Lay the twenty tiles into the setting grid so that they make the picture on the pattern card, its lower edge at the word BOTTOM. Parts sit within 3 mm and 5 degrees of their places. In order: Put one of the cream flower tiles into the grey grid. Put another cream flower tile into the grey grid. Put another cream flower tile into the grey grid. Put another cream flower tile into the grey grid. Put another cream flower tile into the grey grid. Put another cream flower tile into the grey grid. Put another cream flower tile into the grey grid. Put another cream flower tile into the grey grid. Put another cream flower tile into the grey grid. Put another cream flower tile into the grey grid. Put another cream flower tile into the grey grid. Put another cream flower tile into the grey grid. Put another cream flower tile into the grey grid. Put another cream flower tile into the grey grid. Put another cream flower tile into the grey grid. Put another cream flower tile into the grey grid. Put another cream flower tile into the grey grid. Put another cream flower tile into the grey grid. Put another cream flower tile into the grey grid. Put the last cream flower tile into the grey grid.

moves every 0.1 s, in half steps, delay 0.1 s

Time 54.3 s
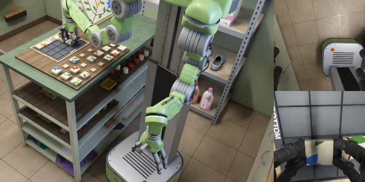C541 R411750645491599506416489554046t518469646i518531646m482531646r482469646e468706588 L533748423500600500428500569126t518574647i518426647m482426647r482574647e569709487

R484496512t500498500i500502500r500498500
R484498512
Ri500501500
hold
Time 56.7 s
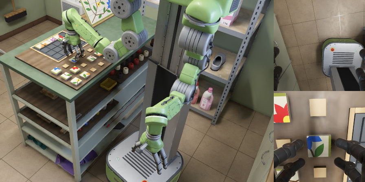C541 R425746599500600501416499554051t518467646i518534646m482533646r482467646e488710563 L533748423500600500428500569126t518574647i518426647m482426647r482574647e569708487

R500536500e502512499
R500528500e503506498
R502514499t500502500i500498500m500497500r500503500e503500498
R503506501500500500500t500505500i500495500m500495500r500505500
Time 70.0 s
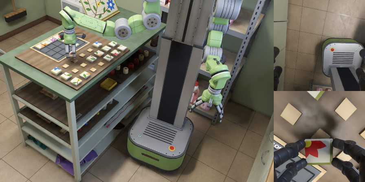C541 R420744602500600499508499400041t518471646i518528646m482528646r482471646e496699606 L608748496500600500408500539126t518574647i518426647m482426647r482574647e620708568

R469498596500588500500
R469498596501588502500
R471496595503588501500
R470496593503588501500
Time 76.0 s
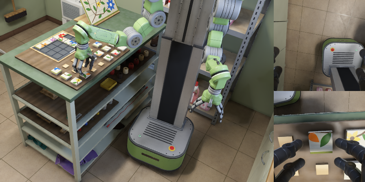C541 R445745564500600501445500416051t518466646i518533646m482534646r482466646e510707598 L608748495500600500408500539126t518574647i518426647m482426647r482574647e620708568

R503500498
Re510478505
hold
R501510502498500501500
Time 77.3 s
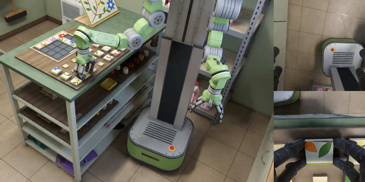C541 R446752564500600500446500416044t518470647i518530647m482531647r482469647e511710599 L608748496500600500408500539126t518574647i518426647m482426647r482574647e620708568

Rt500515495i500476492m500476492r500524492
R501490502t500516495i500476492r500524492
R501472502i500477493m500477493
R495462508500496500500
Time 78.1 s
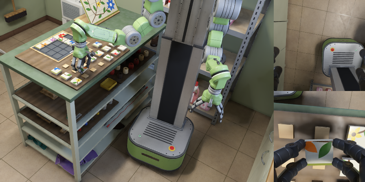C541 R440744569500600500460500409041t518471646i518528646m482529646r482471646e508705598 L609748496500600500408500539126t518574647i518426647m482426647r482574647e620708568

R407498579500438500500
R406498580500436500500
R407498582501434502500
R407496582499434503500
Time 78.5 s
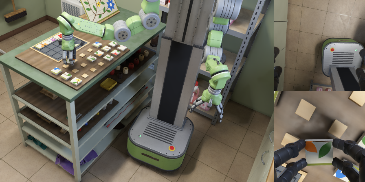C541 R420744585502600499504499400041t518471646i518528646m482529646r482471646e494700600 L608748496500600500408500539126t518574647i518426647m482426647r482574647e620708568

R407496582499436503500e424450525 Le500502500
R407496582499436503500e420450527
R405496583500434504500e417450529
R407498579500436504500
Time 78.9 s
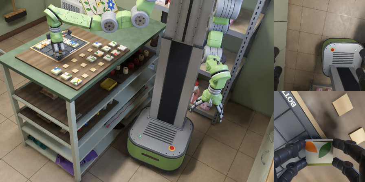C541 R399744603502600499551498414041t518471646i518528646m482529646r482471646e477690605 L608748496500600500408500539126t518574647i518426647m482426647r482574647e620708568

R412496574500440504500
R428502562500450504500
R450508544500464504500
R473510525502480503500
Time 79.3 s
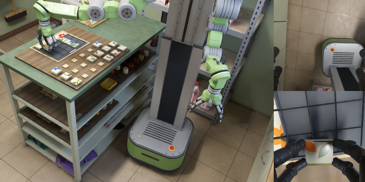C541 R382745618502600499581498441041t518471646i518528646m482528646r482471646e459676612 L608748496500600500408500539126t518574647i518426647m482426647r482574647e620708568

R489504509502492503500
hold
hold
hold
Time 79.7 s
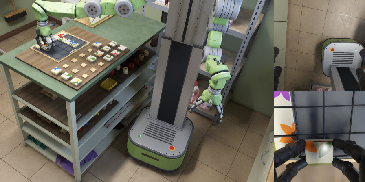C541 R379747620501600500584499446041t518471646i518528646m482529646r482471646e455672614 L608748496500600500408500539126t518574647i518426647m482426647r482574647e620708568

R504514502499500503500
R505526501
R505522501499500503500
R503506501t500511497i500483495m500483495r500518495
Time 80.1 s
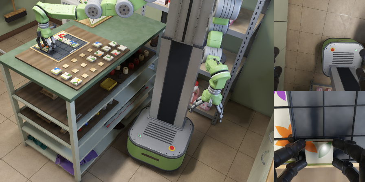C541 R380750620500600500584500446041t518471646i518528646m482529646r482471646e456674614 L608748496500600500408500539126t518574647i518426647m482426647r482574647e620708568

R504500500502500503500t500504499i500494499m500494499r500506499
R503492501503500505500t500499500i500501500m500501500r500499500
R504490500506500510500t500499500i500501500m500501500r500499500
R503490501509500515500t500498500i500501500m500501500r500499500
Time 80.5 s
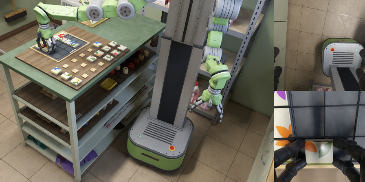C541 R379750620497600502584504446044t518470646i518530646m482530646r482470646e457677613 L608748496500600500408500539126t518574647i518426647m482426647r482574647e620708568

R498494504508500514500t500498500i500502500m500502500r500498500
R489494509506500510500t500498500i500502500m500502500r500498500
R484496512
R484498512i500502500
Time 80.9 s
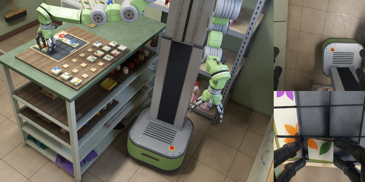C541 R378749621488599507583514447049t518467646i518532646m482532646r482468646e462682612 L608748496500600500408500539126t518574647i518426647m482426647r482574647e620708568

R491498508m500501500r500499500
hold
hold
hold
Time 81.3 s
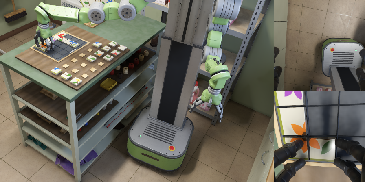C541 R375749622488599507583514447050t518467646i518533646m482533646r482467646e460680613 L608748496500600500408500539126t518574647i518426647m482426647r482574647e620708568

Rt500499500
R504494500499500498500m500501500r500499500
R515478493492500486500
R528464488485498479500
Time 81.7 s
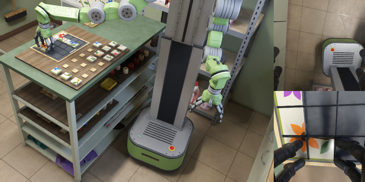C541 R376749622490599507584512446051t518466646i518533646m482533646r482467646e460680613 L608748496500600500408500539126t518574647i518426647m482426647r482574647e620708568

R539470491488490484500
R552486497495478491500
R577496500500460496500e566556498
R603498501499444498500e593570495 Le500502500
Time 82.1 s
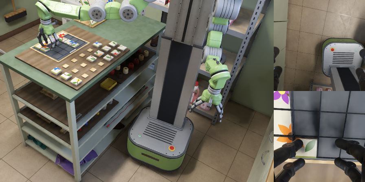C541 R385744620499600500590501456051t518466646i518533646m482534646r482466646e461678614 L608748496500600500408500539126t518574647i518426647m482426647r482574647e620708568

R624500500499434498500
R632500502501430497500
R637502502501426497500
R638500501501422497500
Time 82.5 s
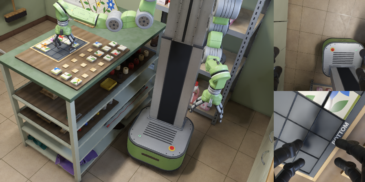C541 R411744620498600500600502504051t518466646i518533646m482534646r482466646e485691613 L608748496500600500408500539126t518574647i518426647m482426647r482574647e620709568

R641500502501422497500
R641500502500422496500
R637500502500424496500e623502487
R631502501500428496500e616506484
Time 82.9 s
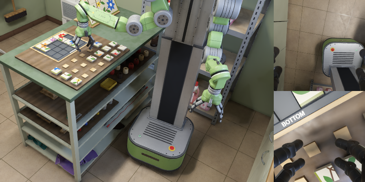C541 R440744620498600499582502558051t518466646i518533646m482534646r482466646e513694610 L608748496500600500408500539126t518574647i518426647m482426647r482574647e620709568

R603506501500444496500e592508487
R571510502501460497500e561506489 Le501494502
R538510501501478497500e532502495
R514506501
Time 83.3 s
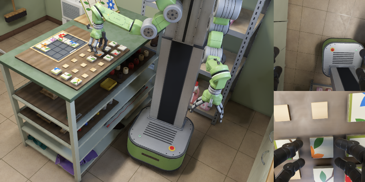C541 R460745620499600499555501583051t518466646i518533646m482534646r482466646e534696607 L609748496500600500408500539126t518574647i518426647m482426647r482574647e620708568

R503502501501498497500
R501500502
hold
R499504503
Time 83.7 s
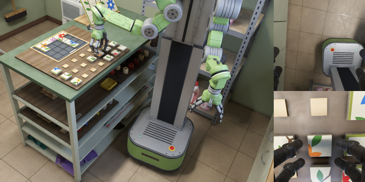C541 R460745620500600500554500584051t518466646i518533646m482534646r482466646e535696607 L608748496500600500408500539126t518574647i518426647m482426647r482574647e620708568

R500510504e496514500
R500518504e498518501
R499526503e502516499
R501522502e502508499
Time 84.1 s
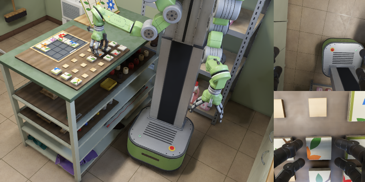C541 R460748620500600500554500584051t518466646i518533646m482534646r482466646e535698607 L608748496500600500408500539126t518574647i518426647m482426647r482574647e620709568

R501516502t500501500i500499500m500499500r500501500
R501508502t500504500i500496500m500496500r500505500
hold
Rt500504500i500496500m500496500r500505500
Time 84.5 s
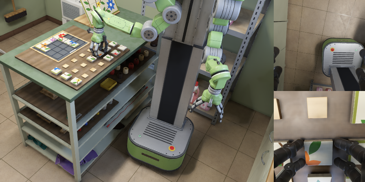C541 R460752621500600500554500584047t518468646i518532646m482532646r482468646e535700607 L608748496500600500408500539126t518574647i518426647m482426647r482574647e620709568

Rt500504500i500496500m500496500r500505500
Ri500495499m500495499r500505499
Rt500509498i500486497m500486497r500514497
Rt500515495i500477493m500477493r500522493
R500488500t500516495i500476492m500477493r500523492
R500472500i500477493
R488464503500508500500
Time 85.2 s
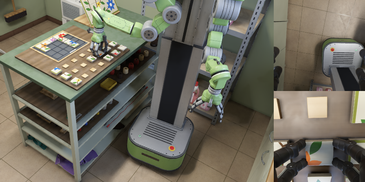C541 R460751620500600499554500584041t518472646i518529646m482529646r482472646e535699607 L608748496500600500408500539126t518574647i518426647m482426647r482574647e620709568

R473466505500520500500r500522493
R441478510500538500500
R408492513500554500500
R386498517500568500500
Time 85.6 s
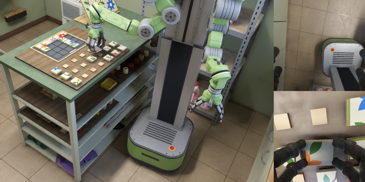C541 R454744621500600500566500575041t518472646i518529646m482529646r482472646e527698609 L609748496500600500408500539126t518574647i518426647m482426647r482574647e620709568

R376498519500574500500
R374498520501576502500
R376498519501578502500
R378496518501578502500
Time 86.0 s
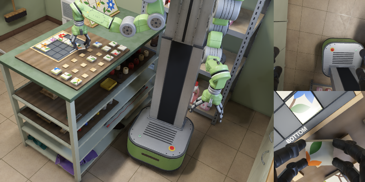C541 R428745625501600500595499531041t518472646i518529646m482529646r482472646e501698613 L608748496500600500408500539126t518574647i518426647m482426647r482574647e620709568

R375494517502578503500
R379496517501574506500
R386498517501570506500
R410504514500556504500
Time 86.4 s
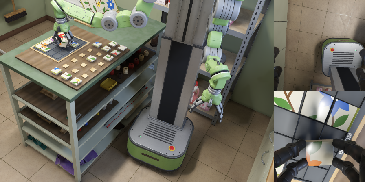C541 R401744629502600500597498475041t518472646i518529646m482529646r482472646e475692617 L608748496500600500408500539126t518574647i518426647m482426647r482574647e620709568

R440510508500540504500
R470512504500522504500
hold
hold
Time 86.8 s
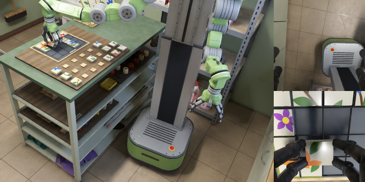C541 R386747631501600500584499447041t518472646i518529646m482529646r482472646e462684619 L608748496500600500408500539126t518574647i518426647m482426647r482574647e620709568

hold
R503514501
R503526501502500503500
R503522501
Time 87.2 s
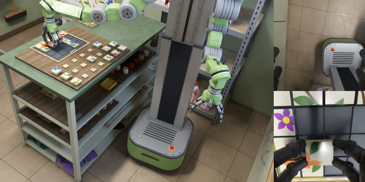C541 R386748631500600500584500446041t518472646i518529646m482529646r482472646e462685619 L608748496500600500408500539126t518574647i518426647m482426647r482574647e620709568

R503508501t500511497i500483495m500483495r500517495
R503496501499500503500t500504499i500494499m500494499r500506499
R504492500503500505500t500499500i500501500m500501500r500499500
R503490501507500512500t500499500i500501500m500501500r500499500
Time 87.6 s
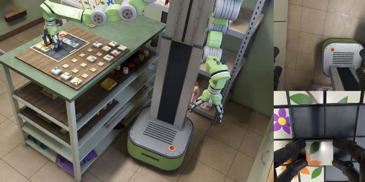C541 R386751631499600501584501446042t518471646i518529646m482529646r482471646e464687618 L608748496500600500408500539126t518574647i518426647m482426647r482574647e620709568

R503492501509500515500t500498500i500501500m500502500r500499500
R497494507508500514500t500498500i500502500m500502500r500498500
R489496509505500509500t500498500i500502500m500502500r500498500
R484496512503500505500i500502500r500497500
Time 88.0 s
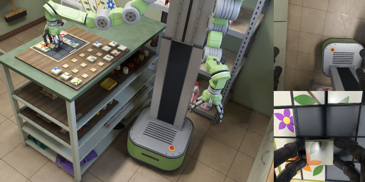C541 R386750631489599506584512447047t518469646i518531646m482532646r482469646e469692617 L608748496500600500408500539126t518574647i518426647m482426647r482574647e620709568

R485498514t500499500r500498500
R492498510t500499500
hold
hold
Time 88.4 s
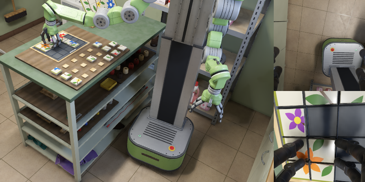C541 R382750633488599508583515447050t518467646i518534646m482533646r482467646e467691617 L608748496500600500408500539126t518574647i518426647m482426647r482574647e620709568

hold
hold
R514478492492500486500
R528462485486502476500t500499500
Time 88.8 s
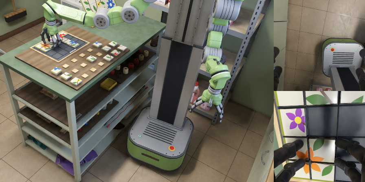C541 R382749633487599508583515447051t518467646i518534646m482534646r482467646e467691617 L608748496500600500408500539126t518574647i518426647m482426647r482574647e620709568

R536468490487508482500r500499500
R548488494493516492500
R574494495499530498500
R602496495499544498500
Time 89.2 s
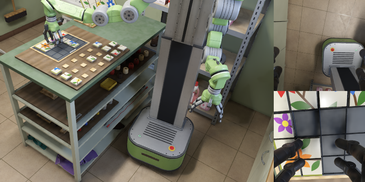C541 R390744631499600500581501441052t518466646i518534646m482534646r482466646e467688618 L608748496500600500408500539126t518574647i518426647m482426647r482574647e620709568

R620500493499552498500
R625500495499556498500
R626500496501558497500
R625500495500558496500
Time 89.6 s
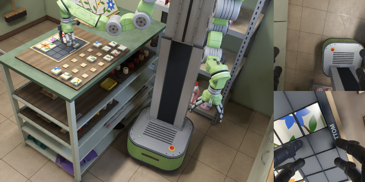C541 R413744629498600501555502416052t518466646i518534646m482534646r482466646e488701616 L608748496500600500408500539126t518574647i518426647m482426647r482574647e620709568

R627502494498558497500
R627502494498556497500
R627502494500556496500
R628500495500558496500
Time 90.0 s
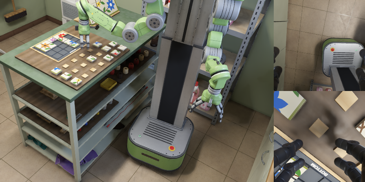C541 R440744628498600501516501401052t518466646i518534646m482534646r482466646e512708612 L608748496500600500408500539126t518574647i518426647m482426647r482574647e620709568

R626502496498558497500
R625502495498556497500
R620502493500554496500
R609502495501550497500
